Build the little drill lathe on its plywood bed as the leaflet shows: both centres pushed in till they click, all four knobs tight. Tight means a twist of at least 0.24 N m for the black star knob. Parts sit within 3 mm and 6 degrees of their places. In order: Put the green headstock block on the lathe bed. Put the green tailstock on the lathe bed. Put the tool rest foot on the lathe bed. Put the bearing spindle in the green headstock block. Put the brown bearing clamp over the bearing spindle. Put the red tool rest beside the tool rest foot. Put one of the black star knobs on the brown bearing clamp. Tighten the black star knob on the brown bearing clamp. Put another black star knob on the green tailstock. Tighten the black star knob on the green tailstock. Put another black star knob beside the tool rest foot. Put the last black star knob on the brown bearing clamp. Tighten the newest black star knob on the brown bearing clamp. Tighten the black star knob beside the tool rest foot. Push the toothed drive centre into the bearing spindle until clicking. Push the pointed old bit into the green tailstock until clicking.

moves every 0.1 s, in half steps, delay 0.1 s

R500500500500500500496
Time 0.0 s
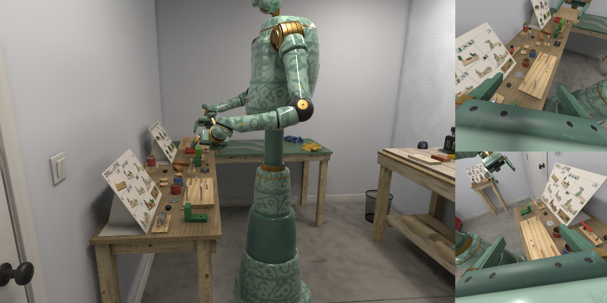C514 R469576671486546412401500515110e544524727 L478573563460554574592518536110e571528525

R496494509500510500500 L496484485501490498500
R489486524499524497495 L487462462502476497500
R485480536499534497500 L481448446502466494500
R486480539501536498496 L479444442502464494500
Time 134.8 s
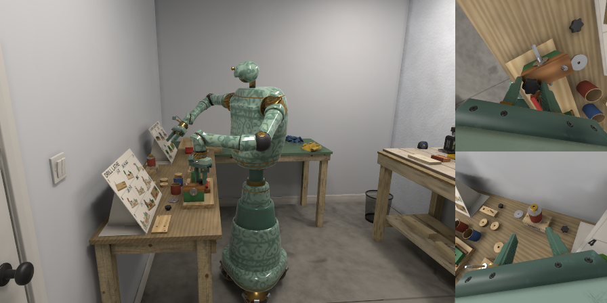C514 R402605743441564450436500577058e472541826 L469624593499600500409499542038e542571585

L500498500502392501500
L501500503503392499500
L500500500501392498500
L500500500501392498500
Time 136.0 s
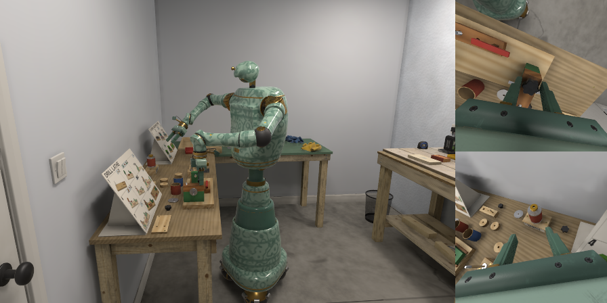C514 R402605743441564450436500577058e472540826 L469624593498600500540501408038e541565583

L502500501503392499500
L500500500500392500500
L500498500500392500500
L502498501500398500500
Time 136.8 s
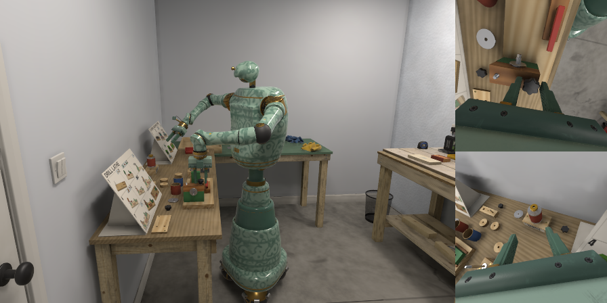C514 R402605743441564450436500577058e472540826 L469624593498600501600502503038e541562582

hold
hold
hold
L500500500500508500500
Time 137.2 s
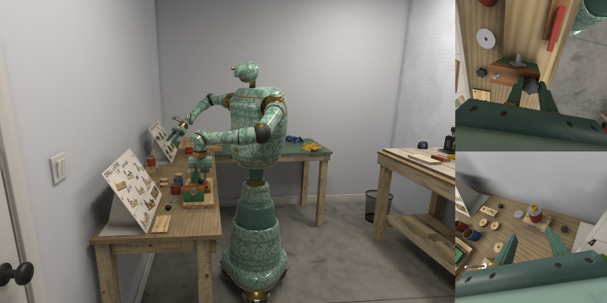C514 R402605743441564450436500577058e472540826 L469624593499600500600501503030e541562582

L500500500500544500500
L500500500499584502500
L502500501499604502500
L502498501499608502500
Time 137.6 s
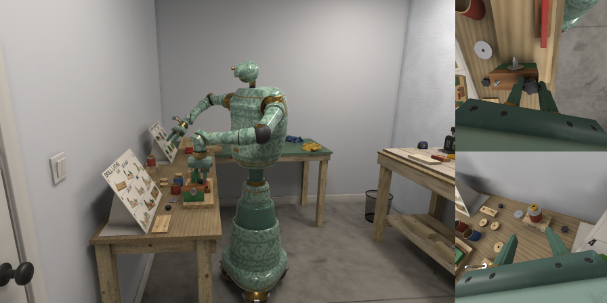C514 R402605743441564450436500577058e472540826 L469624593499600500593501462030e541563582

L502498501499610502500
L502498501499608502500
L500498500499608502500e501516506
L503498499498608499500
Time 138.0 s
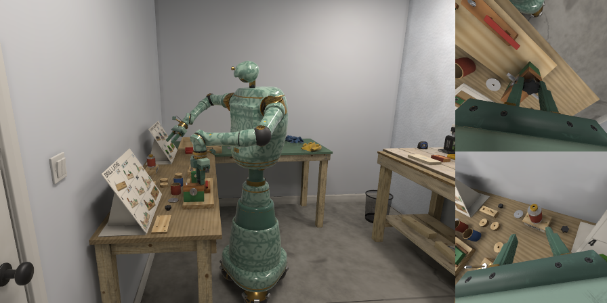C514 R402605743441564450436500577058e472540826 L469624593498600500537501407030e541566583

L503498499497608501500
L501498498499608502500
L501498498497608501500
L501498498497608501500
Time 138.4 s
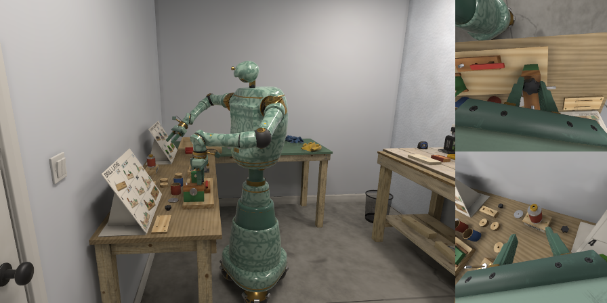C514 R402605743441564450436500577058e472540826 L469625593499600501459500409030e541568584

L501498498497608501500
L501498498499610502500
L501498498498610503500
L501498498498608503500
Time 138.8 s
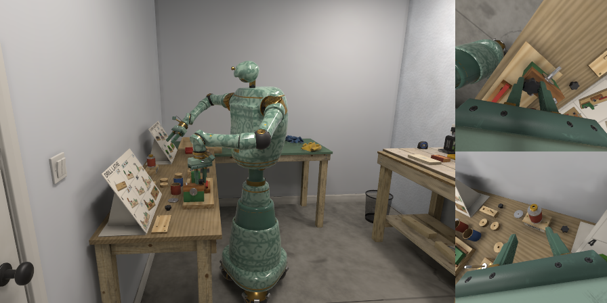C514 R402605743441564450436500577058e472540826 L469625594499600501405500467030e541570585

L501498498498608503500
L501498498498608503500
L501498498498608503500
L501498498501608503500
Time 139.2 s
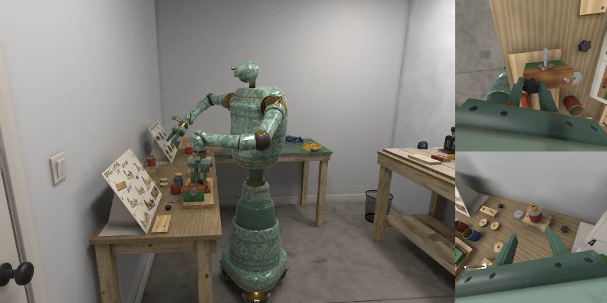C514 R402605743441564450436500577058e472540826 L469625593500600500411500545030e541572585

L501498498501608503500
L500498500501608503500
L500498500501608503500e503516507
L500498500501608503500
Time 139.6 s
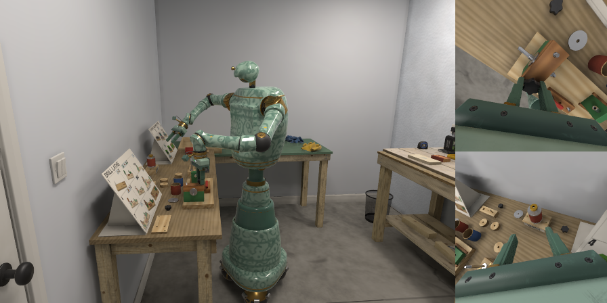C514 R402605743441564450436500577058e472540826 L469625593499600500471500596030e542574587

L500498500499608502500
L500498500500602500500
L500498500500564500500
L500498500500524500500
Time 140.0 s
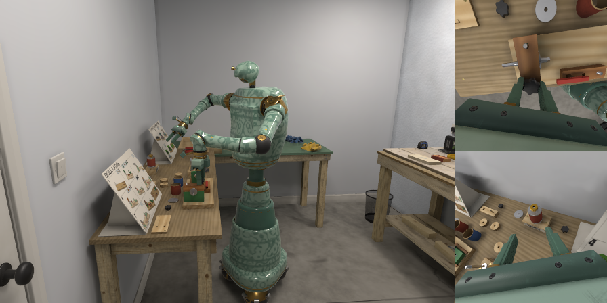C514 R402605743441564450436500577058e472540826 L469625593499600500544500590030e542576588

hold
hold
hold
hold
L500498500500500500510
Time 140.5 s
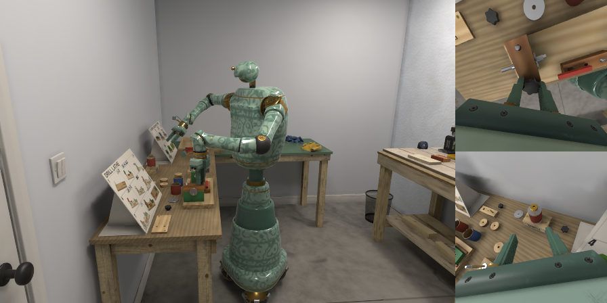C514 R402605743441564450436500577058e472540826 L469625593499600500548500588030e542576588

L500498500500500500508
hold
hold
L502498501500476500500
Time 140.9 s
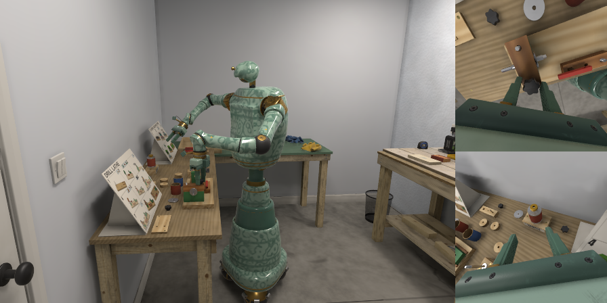C514 R402605743441564450436500577058e472540826 L469624593499600500548500588038e541576588

L502498501500432500500
L501500498500402500500
L501500498502394501500
L500500500502392501500
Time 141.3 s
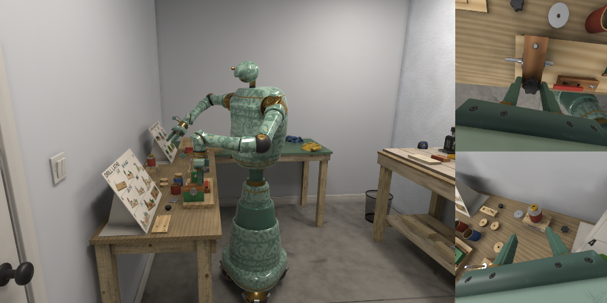C514 R402605743441564450436500577058e472540826 L469625593499600500487500599038e542574586

L502498501500392500500
L502498501501392498500
L500500500501392498500
L500500500500390500500e500496500
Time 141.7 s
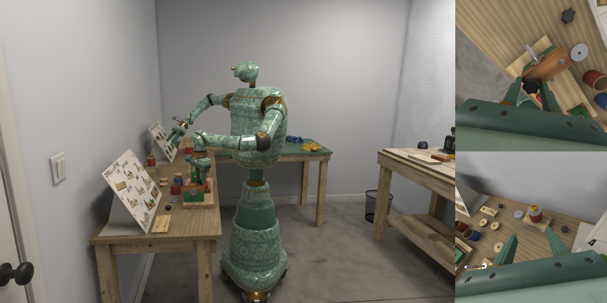C514 R402605743441564450436500577058e472540826 L469624593499600500420499560038e542572585

L502500501500392500500
L502498501502392501500
L501498498503392499500
L500498500501392498500
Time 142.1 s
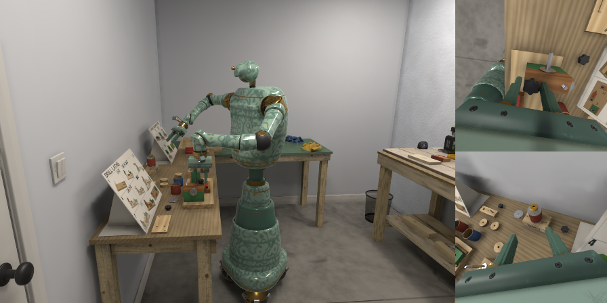C514 R402605743441564450436500577058e471540826 L469624593498600500401498483038e542570585

L500500500501392498500
L500500500500392500500
L502498501500392500500
L502498501500392500500
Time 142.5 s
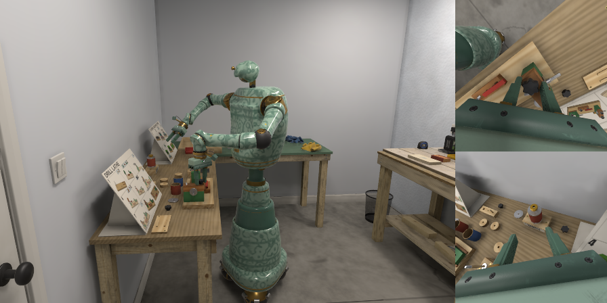C514 R402605743441564450436500577058e471540826 L469624593499600500444499417038e542568584

L500500500503392499500
L500500500503392499500
L500498500500392500500
L502498501500392500500
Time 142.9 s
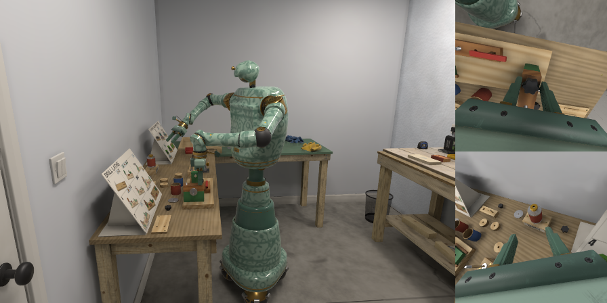C514 R402605743441564450436500577058e471540826 L469625593499600500521500402038e541566583

L500498500500392500500
L500500500503392499500
L502500501503392499500
L502498501500392500500
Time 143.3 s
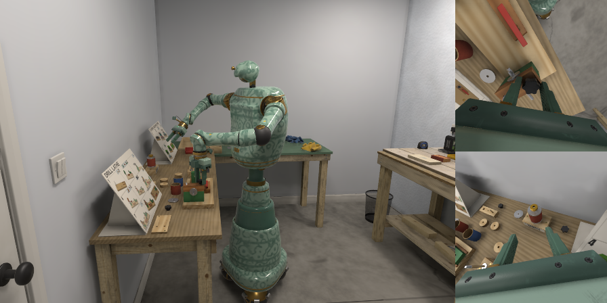C514 R402605743441564450436500577058e471540826 L469625593499600500585501447038e541563582

L502498501500392500500
L500498500500416500500
L500500500500458500500
L500500500
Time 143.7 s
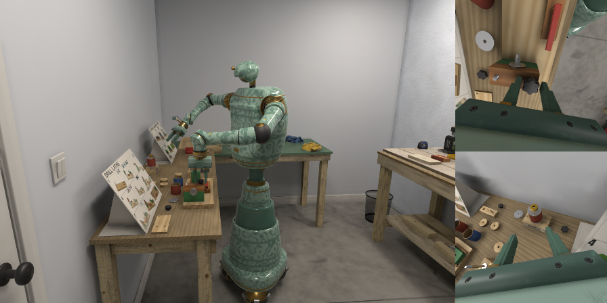C514 R402605743441564450436500577058e471540826 L469624593499600500600501503038e541561582

hold
L501498498500502500462
hold
hold
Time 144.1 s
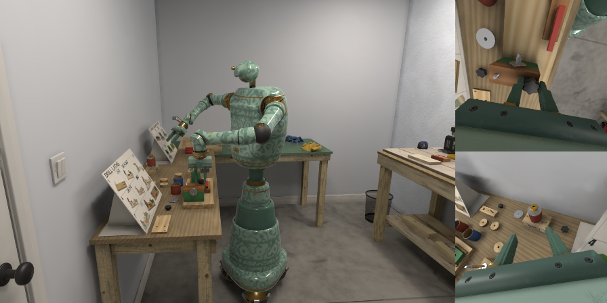C514 R402605743441564450436500577058e471540826 L469624593499600500600501503030e541561582

hold
L500500500500524500500
L500500500500566500500
L502500501500596500500
L502500501500606500500
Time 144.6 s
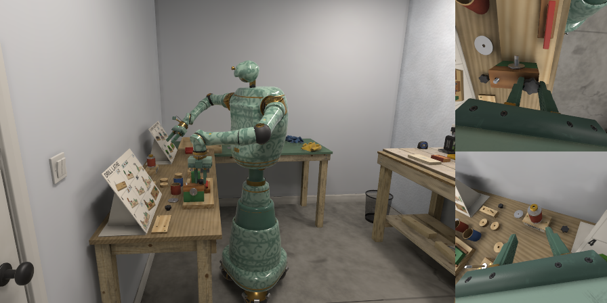C514 R402605743441564450436500577058e471540826 L469624593499600500596501471030e541563582

L502500501500608500500
L502500501499610502500
L502500501499610502500e504518505
L503500499500608500500
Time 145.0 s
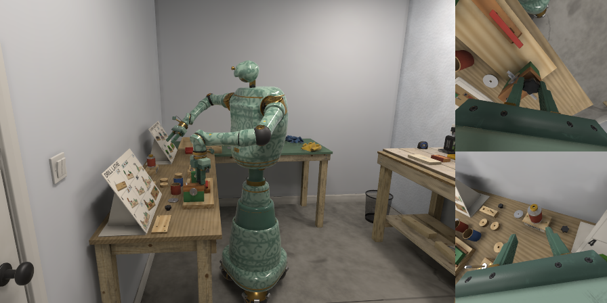C514 R402605743441564450436500577058e471540826 L469624593498600500546501411030e541565583

L503500499500608500500
L503500499499608502500
L501500498497608501500
L501500498498608499500
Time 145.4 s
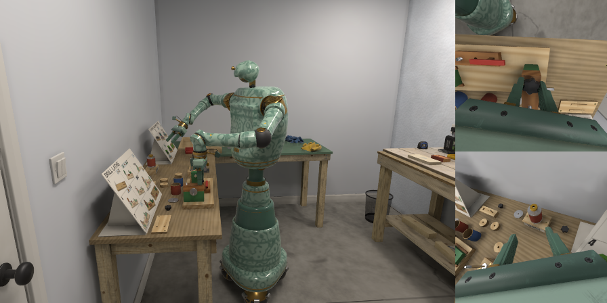C514 R402605743441564450436500577058e471540826 L469625593498600501468500405030e542568584

L501500498497608501500
L501500498497608501500
L501500498497608501500
L501500498499608502500
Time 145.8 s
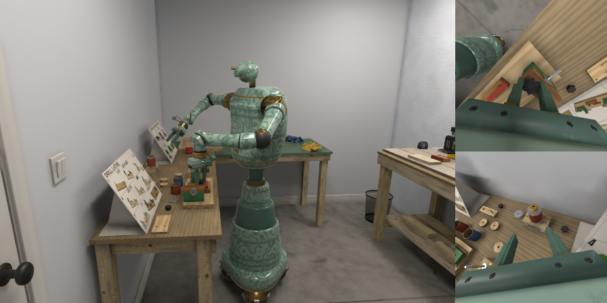C514 R402605743441564450436500577058e471540826 L469625594499600501409500458030e541569585

L501500498499608502500
L501500498498608503500
L501500498498608503500
L501500498499608502500
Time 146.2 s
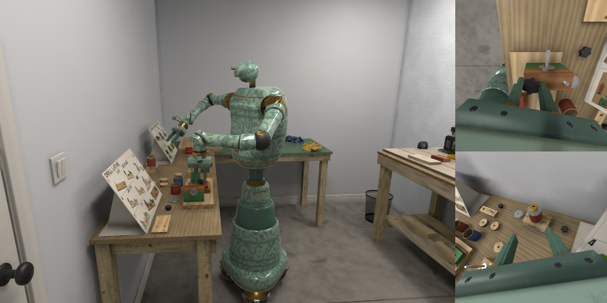C514 R402605743441564450436500577058e471540826 L469625593499600500407499536030e541571585

L501500498501608503500
L500500500501610503500
L500500500501610503500e503516507
L500500500501608503500
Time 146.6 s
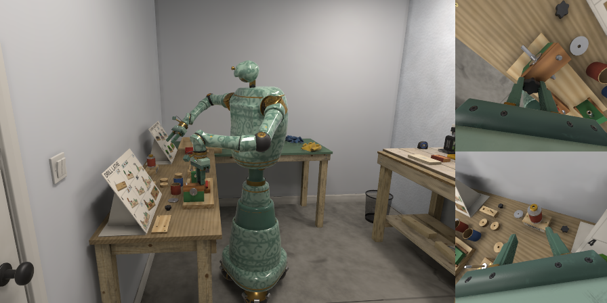C514 R402605743441564450436500577058e471540826 L469625593499600500462500592030e542574587

L500500500500608500500
L500500500500608500500
L500500500500584500500
L500500500500542500500
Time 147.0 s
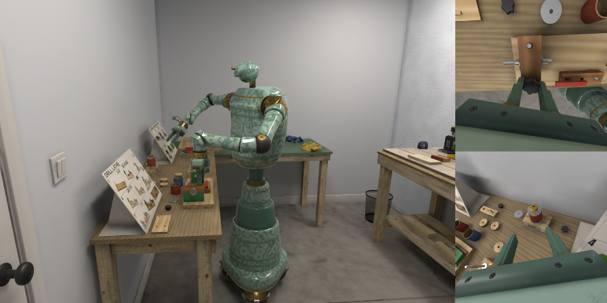C514 R402605743441564450436500577058e471540826 L469625593499600500538500592030e542575588

hold
hold
L500500500500500500510
L500500500500500500508
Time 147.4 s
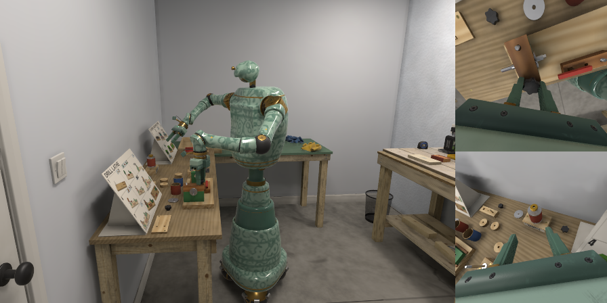C514 R402605743441564450436500577058e471540826 L469625593499600500548500588030e542576588

hold
hold
L502498501500492500500
L502498501500454500500
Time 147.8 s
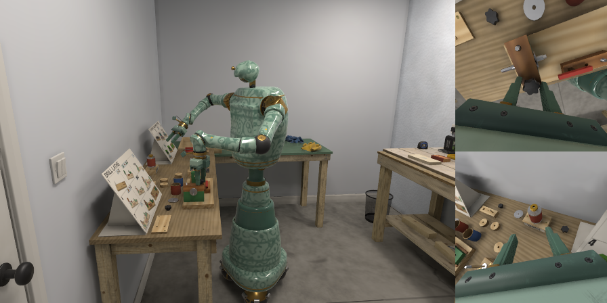C514 R402605743441564450436500577058e471540826 L469625593499600500547500588038e542576588

L500498500500414500500
L501500498502396501500
L501500498500392500500
L500498500500392500500
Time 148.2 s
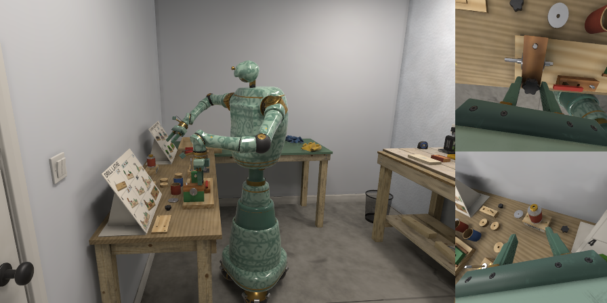C514 R402605743441564450436500577058e471540826 L469625593499600500487499599038e542574586

L500498500500392500500
L502500501502392501500e499498497
L502500501502392501500
L500500500501392498500
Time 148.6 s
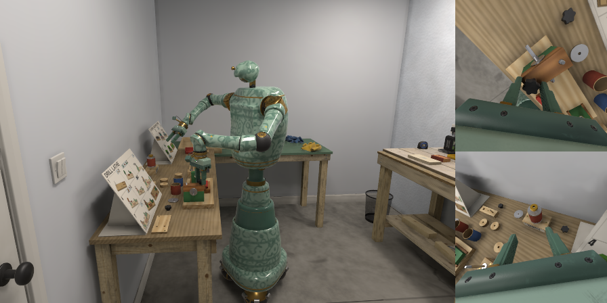C514 R402605743441564450436500577058e472540826 L469625593498600500420498559038e542572586

L500498500501392498500
L500498500501392498500
L502498501500392500500
L502500501500392500500
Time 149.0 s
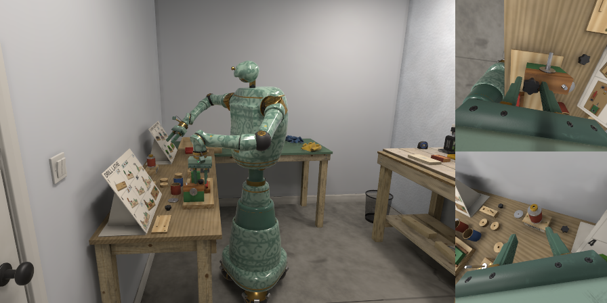C514 R402605743441564450436500577058e472540826 L469625593499600500401499483038e542570585

L502500501502392501500
L501500498503392499500
L500498500501392498500
L500498500501392498500
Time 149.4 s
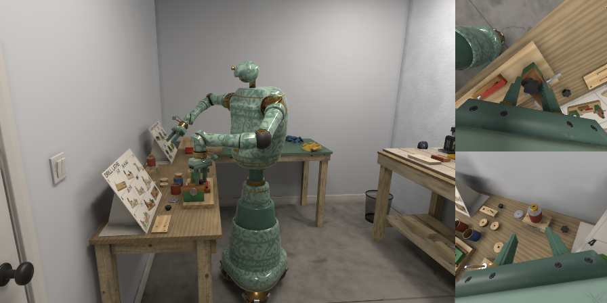C514 R402605743441564450436500577058e472540826 L469625593499600500444500417038e541568584

L500498500500392500500
L501498498500392500500
L502500501502392501500
L502500501502392501500
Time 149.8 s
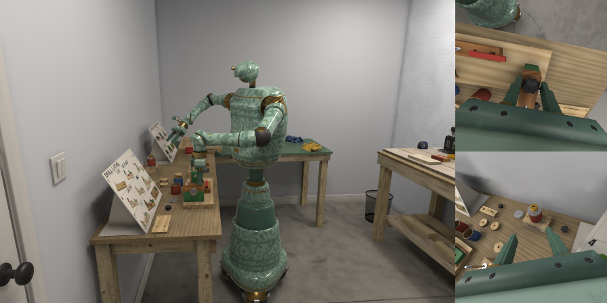C514 R402605743441564450436500577058e472540826 L469625593499600500521500402038e541565583

L502500501501392498500
L500498500501392498500
L500498500502392501500
L500498500502392501500
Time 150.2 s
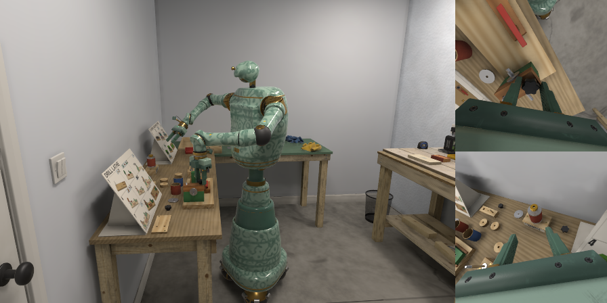C514 R402605743441564450436500577058e472540826 L469625593499600500585501447038e541563582

L502500501500398500500
L500500500500436500500
L500500500500478500500
hold
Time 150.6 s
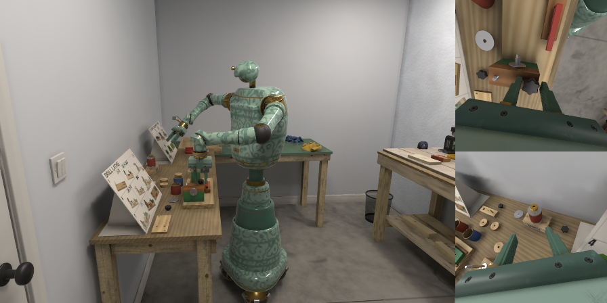C514 R402605743441564450436500577058e472540826 L469625593499600500600501503038e541562582

L502498501500500500462
hold
hold
hold
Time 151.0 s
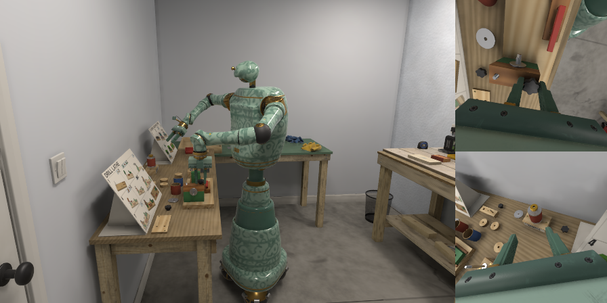C514 R402605743441564450436500577058e472540826 L469625593499600500600501503030e541562582

L501500498500508500500
L501500498500546500500
L501500498500586500500e502516504
L500500500500604500500
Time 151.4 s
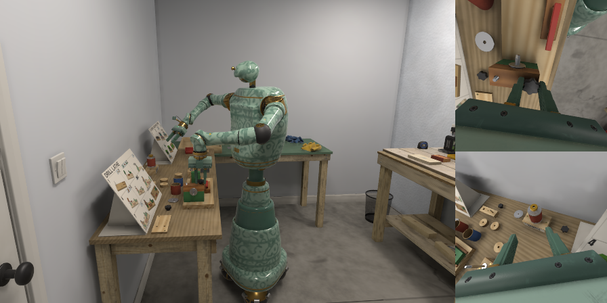C514 R402605743441564450436500577058e472540826 L469625593499600500598501480030e541563582

L500500500499606502500
L500500500499608502500
L500500500499608502500
L500500500500608500500
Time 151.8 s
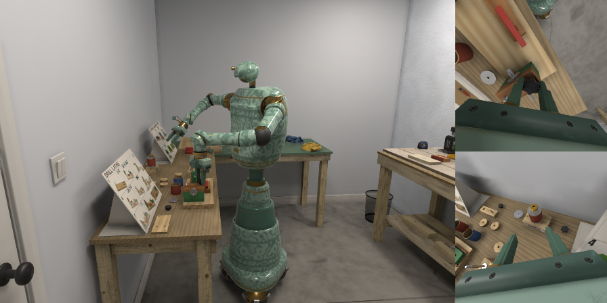C514 R402605743441564450436500577058e472540826 L469625593499600500555501416030e541566583

L500500500499608502500
L500500500499608502500
L501500498497608501500
L501500498497608501500
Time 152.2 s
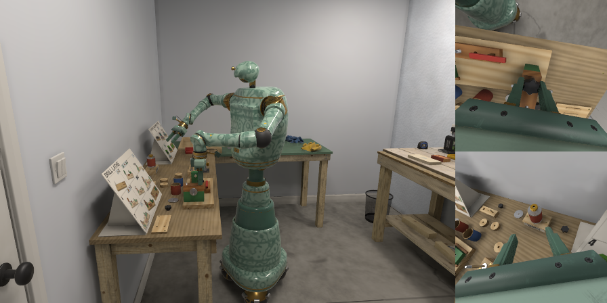C514 R402605743441564450436500577058e472540826 L469625593499600501478500403030e542567583

L500500500497610501500
L500500500497610501500
L500500500499608502500
L500500500498608503500
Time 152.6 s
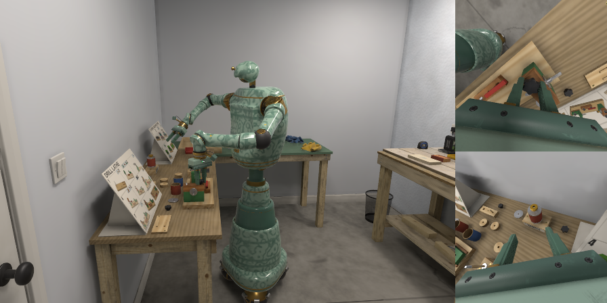C514 R402605743441564450436500577058e472540826 L469625593499600501420500441030e541569584

L500500500498608503500
L500500500498608503500
L500500500498608503500
L500500500501608503500
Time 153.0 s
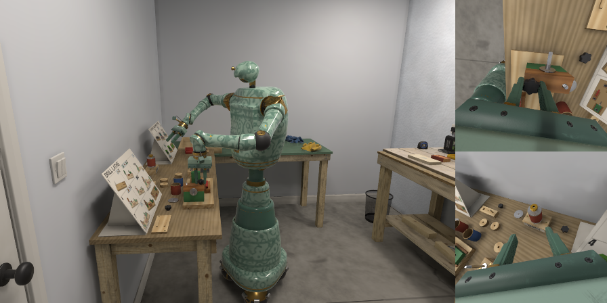C514 R402605743441564450436500577058e472540826 L469625593500600500404500526030e541571585

L500500500501608503500
L500500500501608503500
L500500500501608503500
L500500500502608501500e502516508
